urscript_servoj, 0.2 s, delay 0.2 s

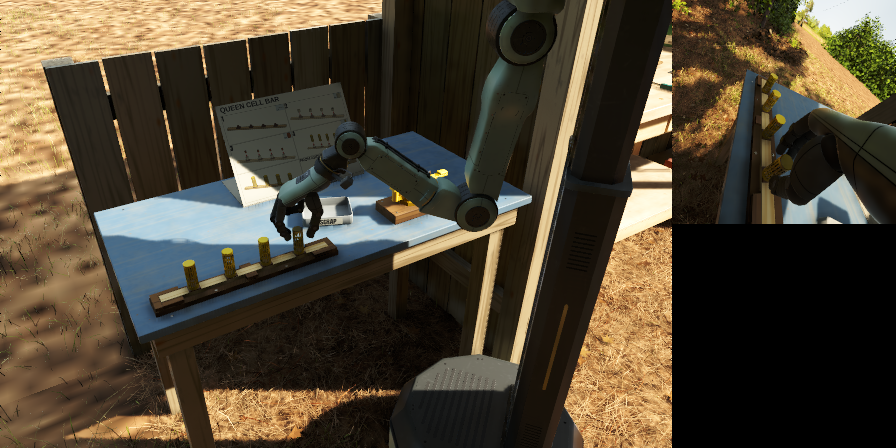R joints -20 1 126 2 -89 -2, 508 191 927, 2 2 -100, 92 40 2, 36, tips 20 29 148, 31 83 150, 8 85 150, -13 51 74. Torso joints 671. Base. Camera -4 1171 1641, 33 -78 -53, -93 -38 -2
servoj([-0.3566, 0.0179, 2.1953, 0.0434, -1.5454, -0.0369])
rq_move(176)
set_thumb([0.020, 0.029, 0.148])
set_index([0.031, 0.083, 0.150])
set_middle([0.008, 0.085, 0.150])
set_ring([-0.013, 0.051, 0.074])
set_torso([0.671])
set_base([0.000, 0.000, 0.0000])

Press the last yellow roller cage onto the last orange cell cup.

servoj([-0.3488, 0.0705, 2.4050, 0.0495, -1.8058, -0.0302])
rq_move(125)
set_thumb([0.019, 0.017, 0.148])
set_index([0.031, 0.095, 0.150])
set_middle([0.008, 0.097, 0.150])
set_ring([-0.013, 0.048, 0.079])
set_base([0.000, 0.000, -0.0005])
